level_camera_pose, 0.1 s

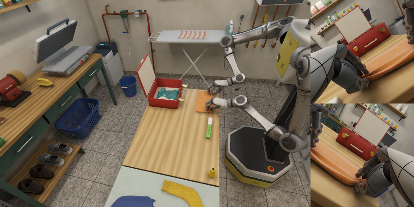R 371 906 1060, -45 89 2, -87 -45 19, 15, tips 16 33 134, 26 62 138, 6 66 136, -12 69 134. L 320 905 896, -39 89 23, 83 45 -33, 12, tips 16 -35 134, 25 -61 137, 7 -66 135, -12 -64 133. Base. Camera 934, -7 67 74, 99 10 0
R593726515455589502413455519015t500500500i500500500m500500500r500500500 L580726474461589523583545467012t500500500i500500500m500500500r500500500 B500500500

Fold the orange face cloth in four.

R593726515455589502413455519065t496476499i500528498m500525499r501519498 L580726474461589523583545466055t496520500i500474498m500480500r500479499
